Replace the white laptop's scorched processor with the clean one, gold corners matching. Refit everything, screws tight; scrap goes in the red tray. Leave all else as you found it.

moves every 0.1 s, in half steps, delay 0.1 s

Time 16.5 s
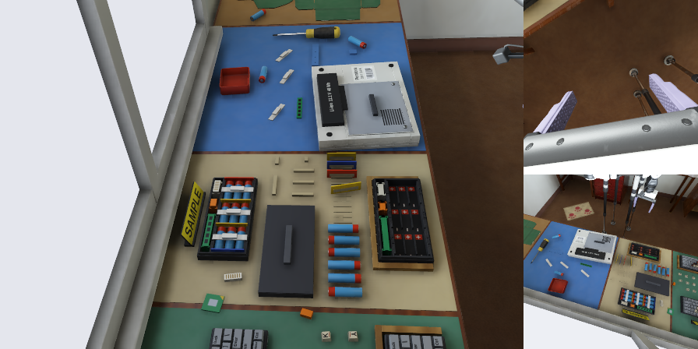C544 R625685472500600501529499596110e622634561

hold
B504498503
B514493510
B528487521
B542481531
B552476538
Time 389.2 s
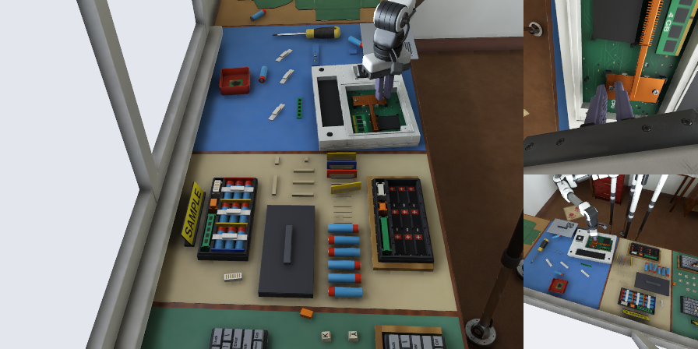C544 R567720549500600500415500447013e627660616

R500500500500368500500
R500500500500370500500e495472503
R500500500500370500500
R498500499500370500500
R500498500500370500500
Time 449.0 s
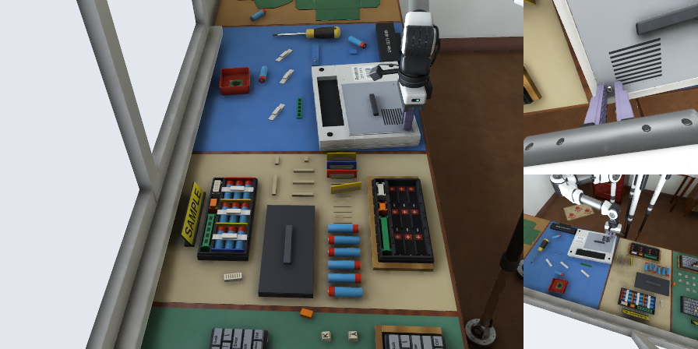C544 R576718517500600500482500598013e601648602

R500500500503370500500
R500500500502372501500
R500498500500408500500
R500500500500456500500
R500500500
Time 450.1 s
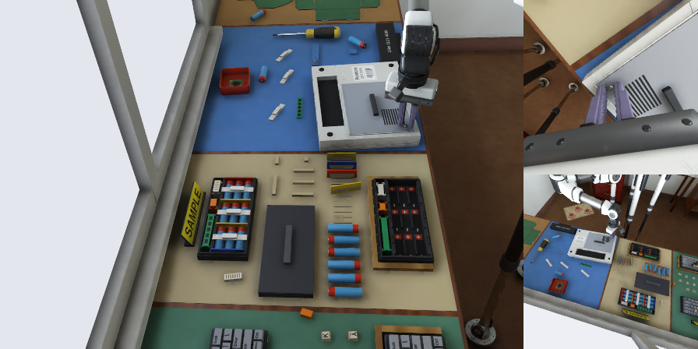C544 R576718517500600500409500541012e600646602

hold
hold
R500500500500520500500
R500500500500566500500
R500500500500608500500
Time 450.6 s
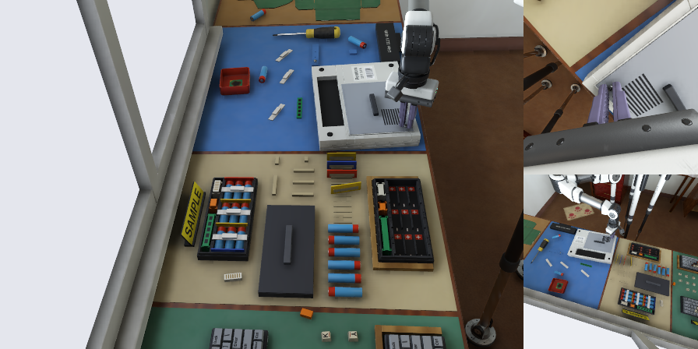C544 R576718517500600500417500556008e600646602

R500500500498626499500
R499500502498630499500
R499500502498632499500
R499500502500632500500e500512500
R499500502500632500500
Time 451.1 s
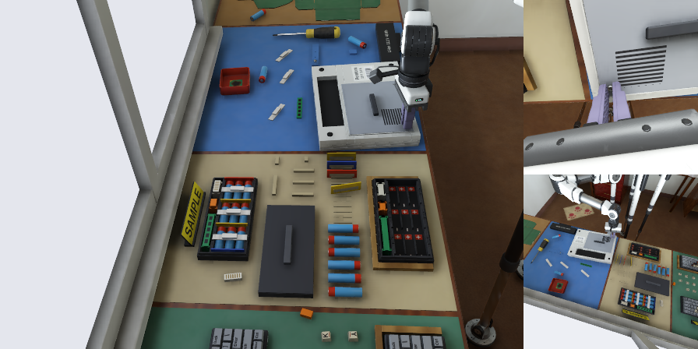C544 R576718516501600500513500599008e600648602

R499500502500632500500
R499500502500632500500
R499500502500632500500
R499500502500632500500
R500500503500632500500
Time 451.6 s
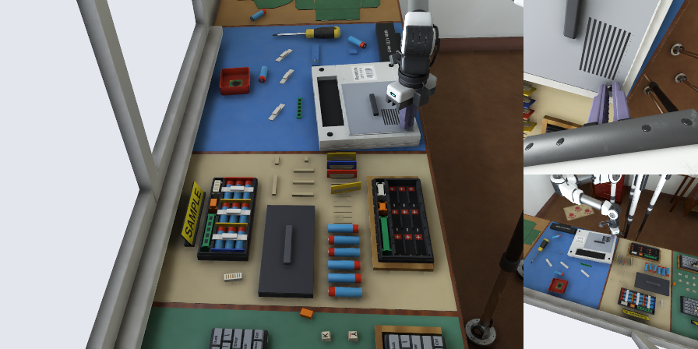C544 R576718516500600500595500531008e600650602

R500500503500630500500
R500500503500630500500
R500500503500632500500
R500500503500632500500e502516501
R502500504500632497500
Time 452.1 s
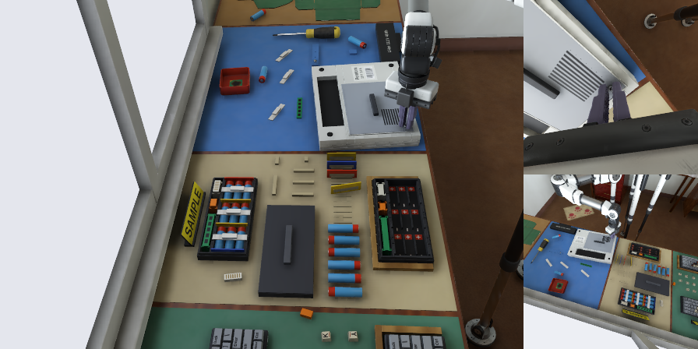C544 R575718516499600500569500427008e601652602

R503500503498632499500
R503500503500632497500
R503500503501630498500
R502500501500630497500
R502500501500632500500
